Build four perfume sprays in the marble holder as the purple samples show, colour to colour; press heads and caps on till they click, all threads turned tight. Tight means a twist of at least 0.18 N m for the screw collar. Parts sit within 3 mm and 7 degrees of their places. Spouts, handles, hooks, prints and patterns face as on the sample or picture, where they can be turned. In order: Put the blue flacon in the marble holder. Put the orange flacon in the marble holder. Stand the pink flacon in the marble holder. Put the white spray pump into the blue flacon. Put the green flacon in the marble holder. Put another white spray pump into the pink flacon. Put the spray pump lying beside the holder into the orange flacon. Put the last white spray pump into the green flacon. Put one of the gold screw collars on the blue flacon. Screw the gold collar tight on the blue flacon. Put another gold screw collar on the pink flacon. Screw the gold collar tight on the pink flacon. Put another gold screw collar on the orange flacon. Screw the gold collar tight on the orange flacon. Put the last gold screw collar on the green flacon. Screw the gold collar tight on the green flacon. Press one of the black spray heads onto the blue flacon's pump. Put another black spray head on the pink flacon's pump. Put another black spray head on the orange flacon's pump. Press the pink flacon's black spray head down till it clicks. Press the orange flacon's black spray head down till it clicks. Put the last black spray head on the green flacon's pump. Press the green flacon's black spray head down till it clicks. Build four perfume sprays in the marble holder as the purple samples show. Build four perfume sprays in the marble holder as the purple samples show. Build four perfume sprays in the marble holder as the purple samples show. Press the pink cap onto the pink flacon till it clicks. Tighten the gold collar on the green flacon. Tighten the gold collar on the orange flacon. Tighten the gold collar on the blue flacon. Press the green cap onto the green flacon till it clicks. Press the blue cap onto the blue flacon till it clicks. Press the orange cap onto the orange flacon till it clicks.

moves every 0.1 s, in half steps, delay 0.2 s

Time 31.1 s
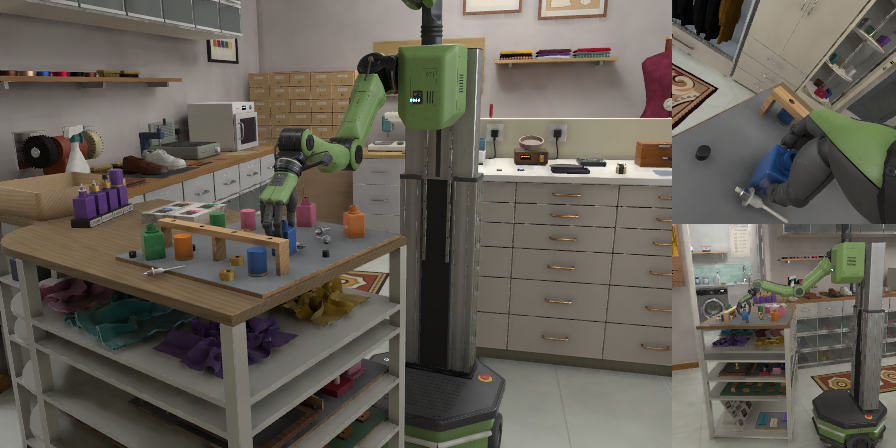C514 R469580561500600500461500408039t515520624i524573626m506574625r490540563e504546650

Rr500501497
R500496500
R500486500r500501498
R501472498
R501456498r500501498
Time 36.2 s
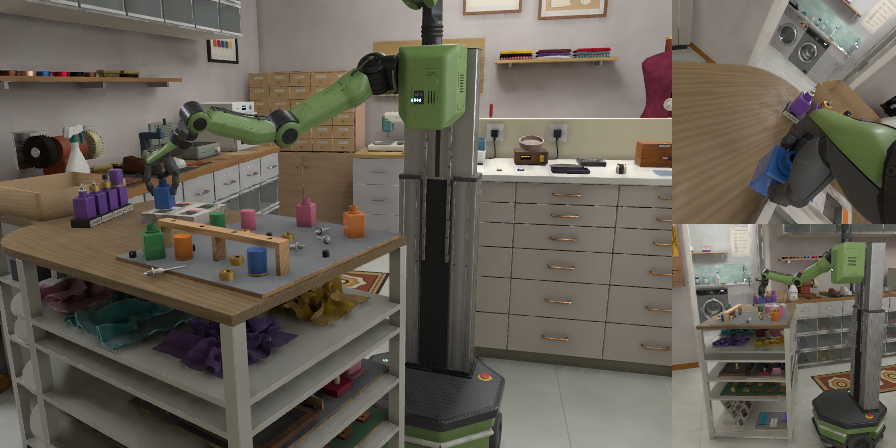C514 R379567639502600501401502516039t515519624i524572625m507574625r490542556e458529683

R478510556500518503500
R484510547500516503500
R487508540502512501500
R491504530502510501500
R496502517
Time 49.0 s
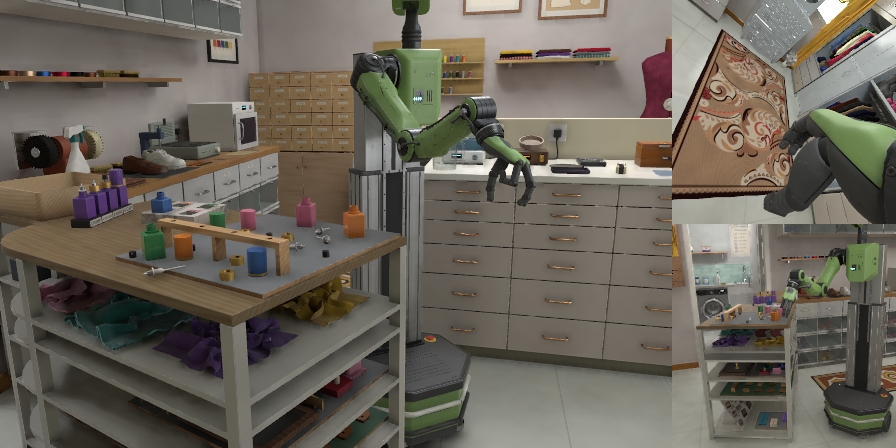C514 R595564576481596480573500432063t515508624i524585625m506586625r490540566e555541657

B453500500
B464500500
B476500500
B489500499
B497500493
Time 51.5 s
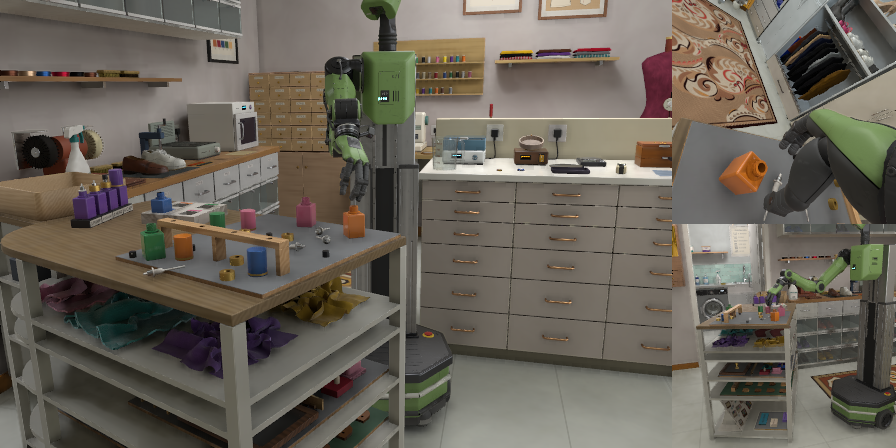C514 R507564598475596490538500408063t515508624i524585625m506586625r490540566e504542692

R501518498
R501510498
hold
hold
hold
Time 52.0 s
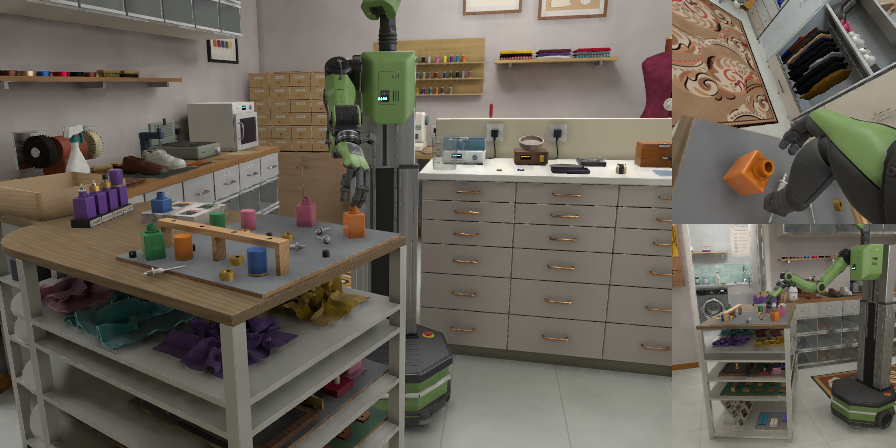C514 R507568598475596490538500408063t515508624i524585625m506586625r490540566e504542693

hold
hold
R499500502
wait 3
R504512501500498500500
R509524501
R513534502501498498500
R512534501
R508532503
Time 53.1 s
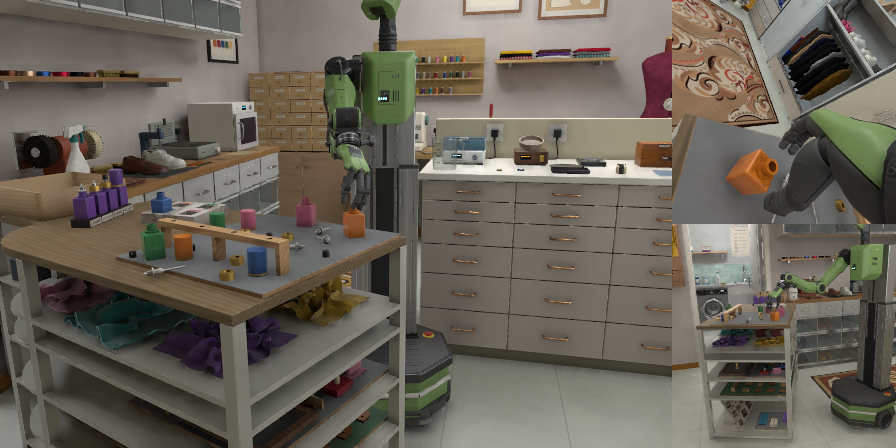C514 R508570598475596490539500408063t515508624i524585625m506586625r490540566e504543694

R505528503
R503522502
R503518500
R500510500
R500504500
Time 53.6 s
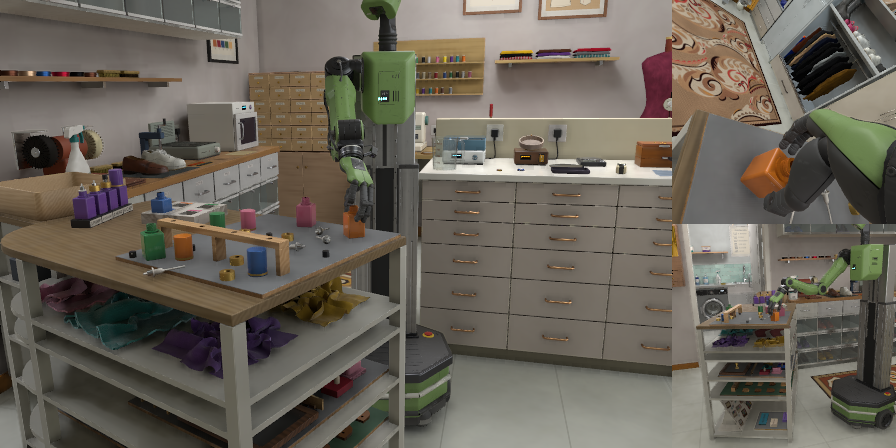C514 R510578599476597490539500408063t515508624i524585625m506586625r490540566e505546696

R500500500
hold
Rt500505500i500496500m500496500
Rt500512500i500488500m500488500
Rt500512500i500488500m500488500
Rt500511500i500488500m500488500
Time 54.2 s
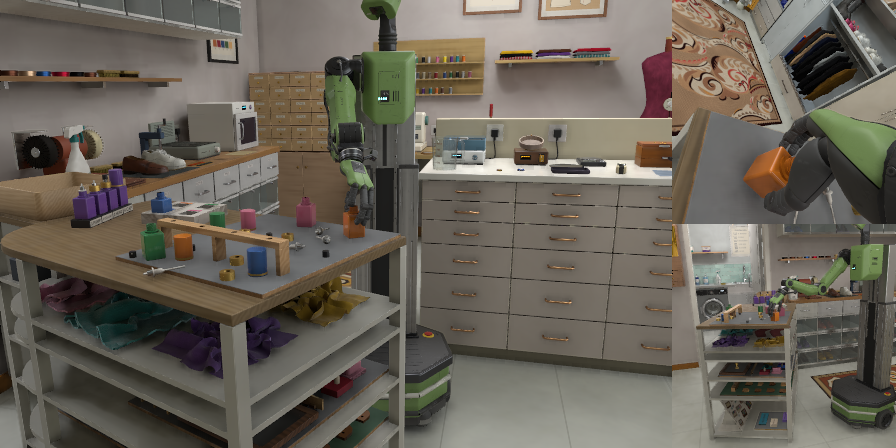C514 R510579599476597490539500408057t515511624i524583625m506583625r490540566e505546696

Rt500497500i500498500m500495500
Rt500502499i499498499m500499499
Rt501512498i499496499m500497499r500500498
Rt502521496i499492499m500494498r500500497
Rt502521496i499491499m500492498r500500497
Rt502521496i499488498m499490497r500500497
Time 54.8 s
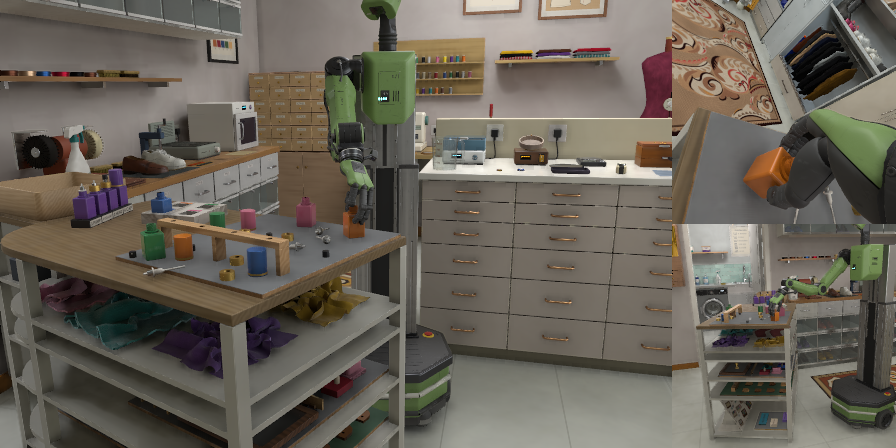C514 R510579599476597490539500408041t515517624i524573625m506573625r490540565e505546696

Rr500500497
Rr500500497
Rm500490497r500501497
R500498500
R500490500t501521495r500501497
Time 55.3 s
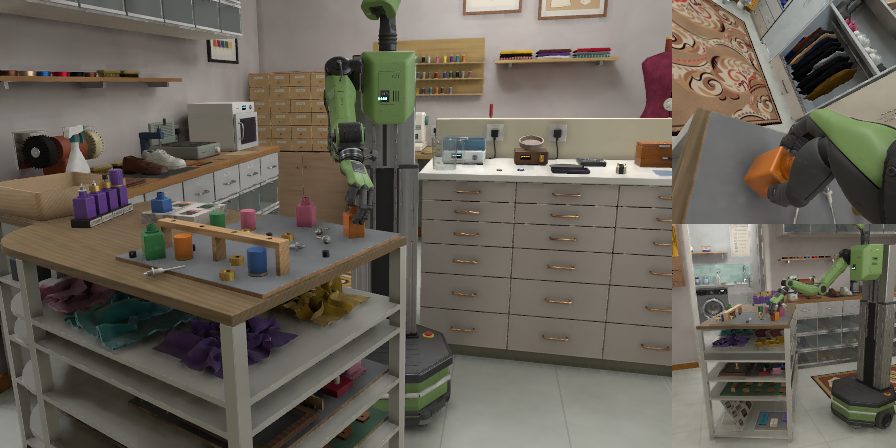C514 R510579599476597490539500408039t515519624i524573626m506572625r490540560e505546696

R500480500
R500468500
R502466501r500501499
R500476500
R500490500
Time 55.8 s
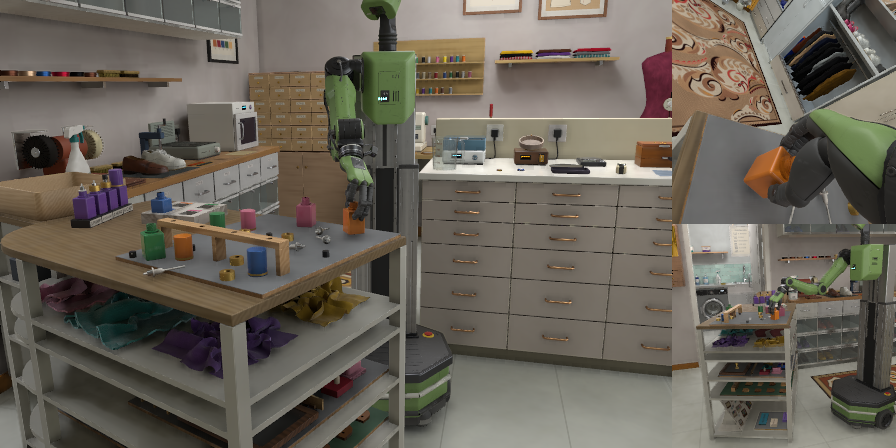C514 R510576599476597490539500408039t514519624i524573626m506572625r490542556e505545695

R500498500
hold
hold
B500500495
B500500490
B500500489
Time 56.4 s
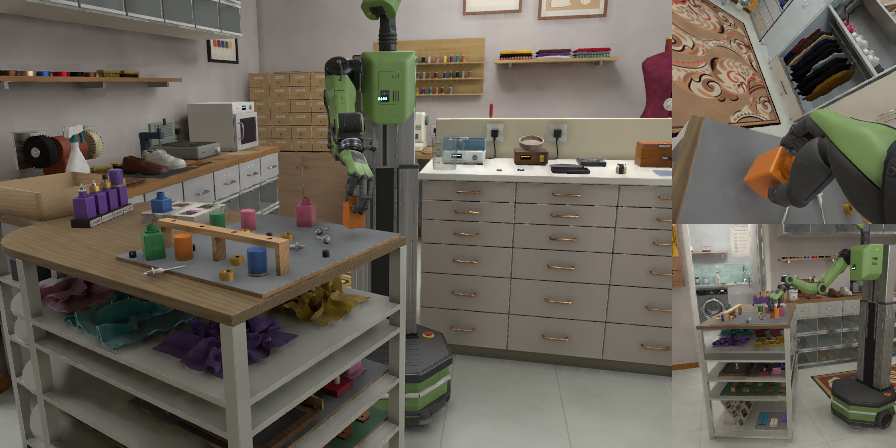C514 R510573599476597490539500408039t514519624i524573626m506572625r490543556e505544695

R499498502500500500500
hold
hold
R501500498
R500500500
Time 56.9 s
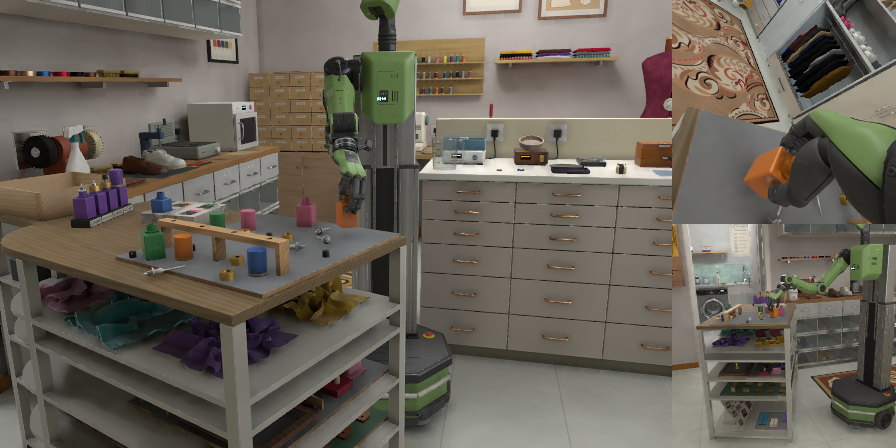C514 R506573600476597490537500407039t514519624i524573626m506572625r490543556e503544696

hold
hold
R484494499500506500500
R465488498501512498500
R442480499501520496500
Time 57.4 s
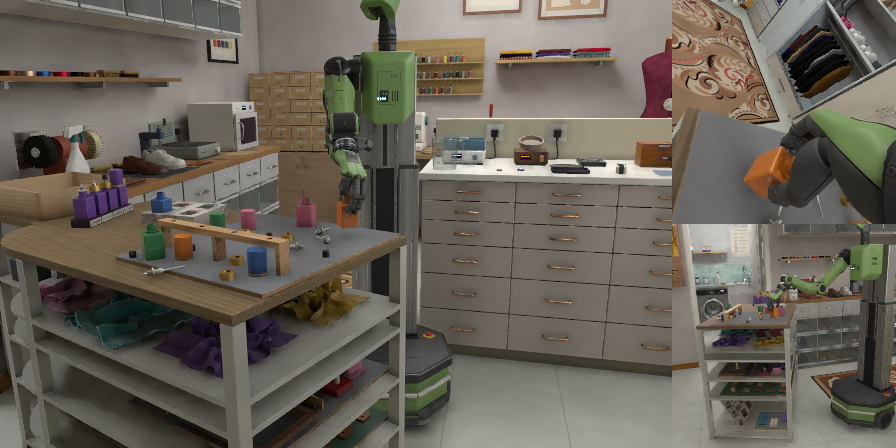C514 R506573600476597491537500407039t514519624i524573626m506572625r490543556e504544696

R427474503501526496500
R413470505501530496500
R406468505502534494500
R401468509502536494500
R400468513501536496500
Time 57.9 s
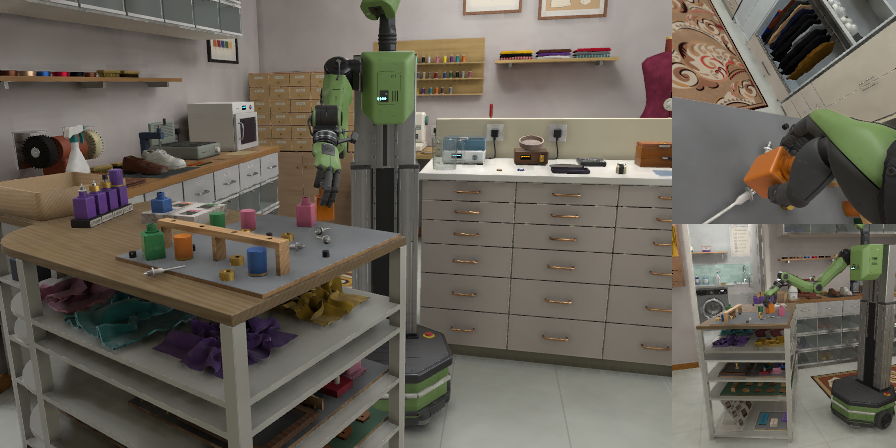C514 R489567600478597496517500402039t514519624i524573626m506572625r490543556e496543694

R400472518501536496500
R402474522501536496500
R402476525501536496500t503521495r500501500
R403476527501536496500
R403478535501538496500
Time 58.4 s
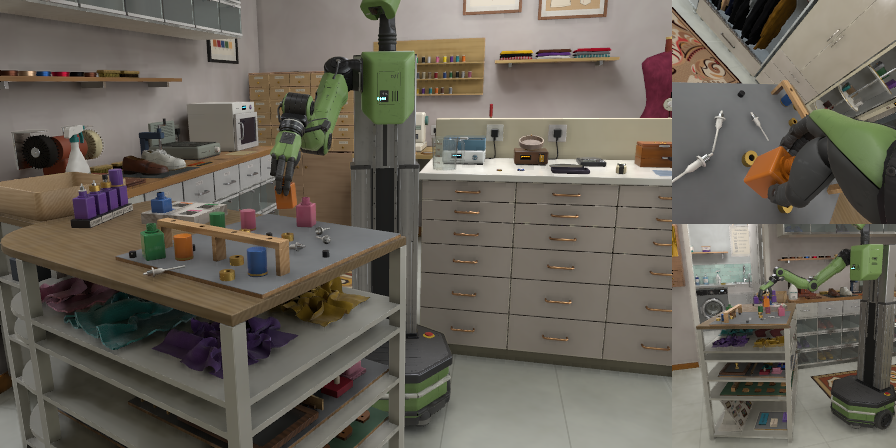C514 R464560604483598503485501401039t514519624i524573626m506572625r490543556e482539694

R403482537501538496500
R405486541502538497500
R407486545502536497500
R410488549501538498500
R410490552501538498500
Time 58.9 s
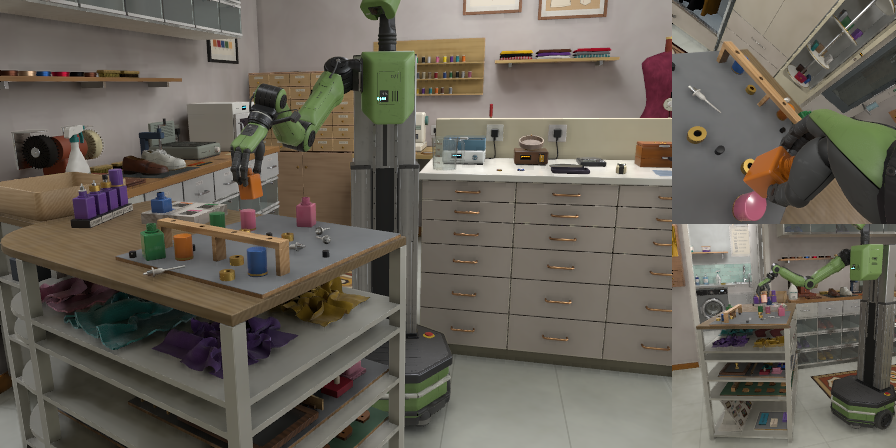C514 R440556613489599509454503411039t515519624i524573626m506572625r490543556e469536697

R412494556503538500500
R414496560504538498500
R417498564504540498500
R419498563503540500500
R423502568503540500500
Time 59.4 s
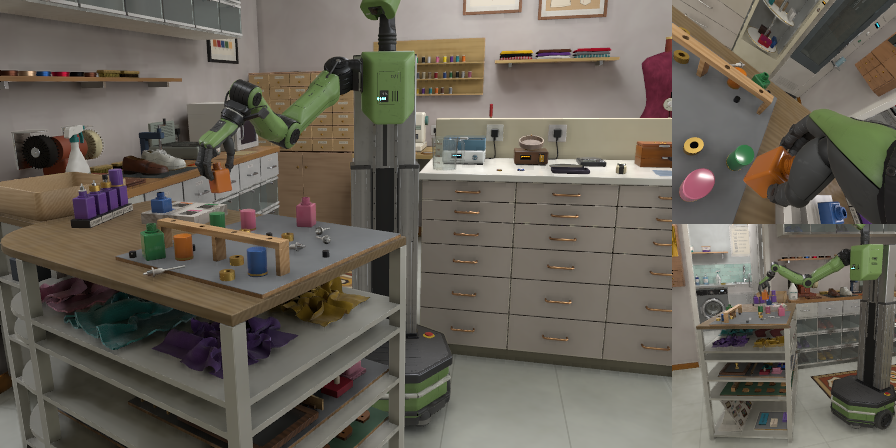C514 R418554627495599514427505432039t515519624i524573626m506572625r490543556e457533703

R426504571504540501500
R432506572503540502500
R437508573505538503500t501521495
R441508574505538503500
R443510575506540502500
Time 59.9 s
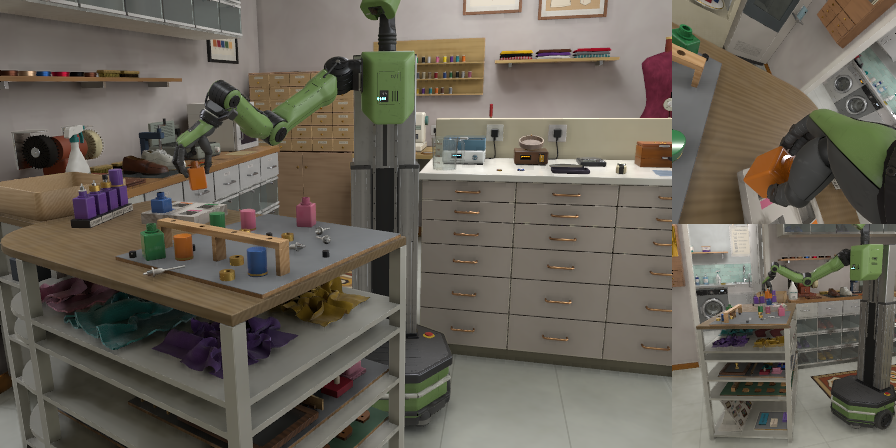C514 R400555644500599517408506462039t515519624i524573626m506572625r490543556e446531710

R447512575506540502500
R453514574507538505500
R460518572507536505500
R465522568507536505500
R469526561507532505500
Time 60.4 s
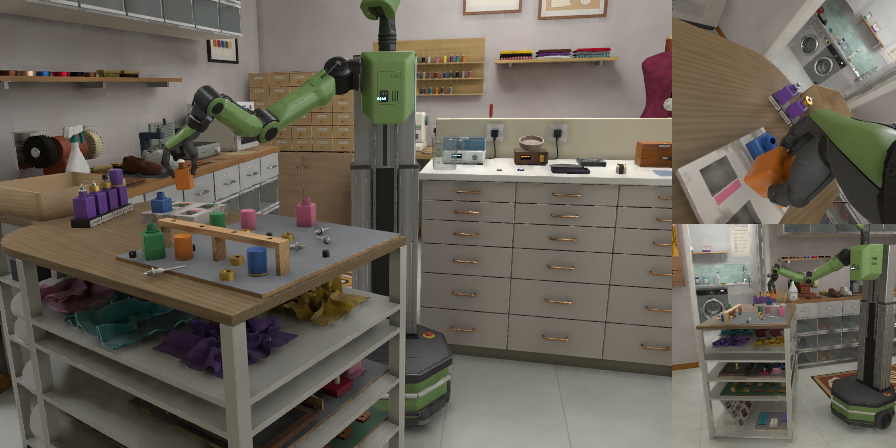C514 R386558663504598521400505495039t515519624i524573626m506572625r490543556e438530719

R477532554505528506500
R482532546504522505500
R486532537505518503500
R491528528503514502500
R493522520502510504500
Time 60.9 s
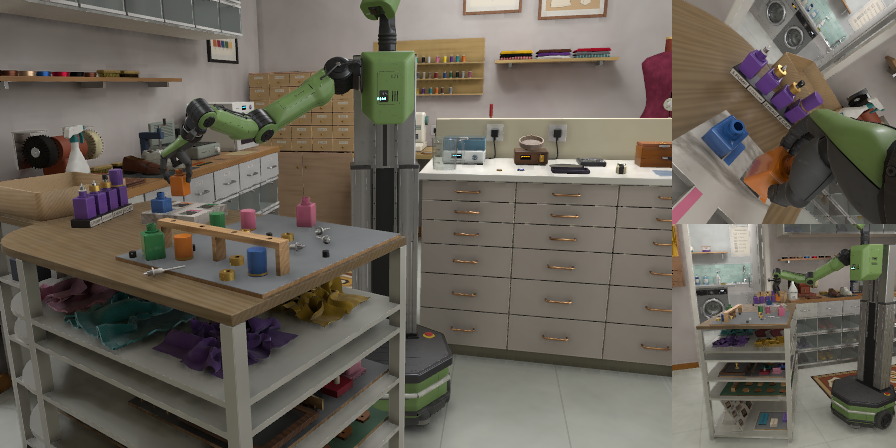C514 R380566676506597524402500521039t515519624i524573626m506572625r490543556e435531725

R498512513
R501504506502502501500
hold
hold
hold
hold
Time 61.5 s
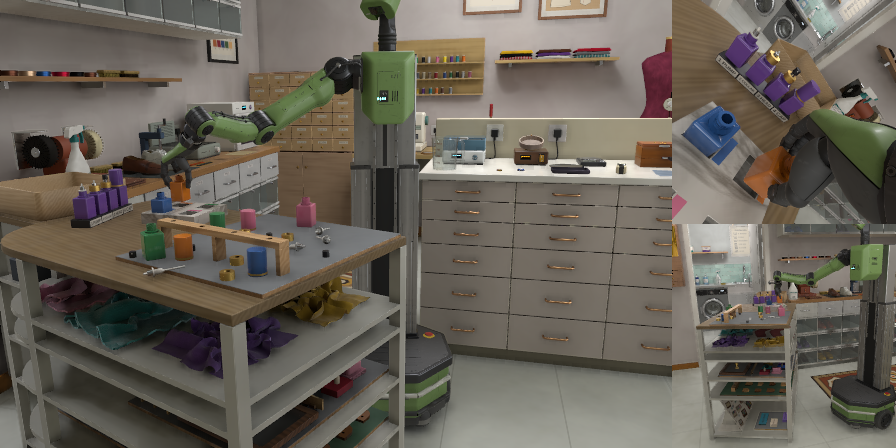C514 R378570680506597526404499527039t515519624i524573626m506572625r490543556e435532727

R498500499
R498504496498500499500
R498508496
R499510494498500499500
R498510496
R500508497
R500508500
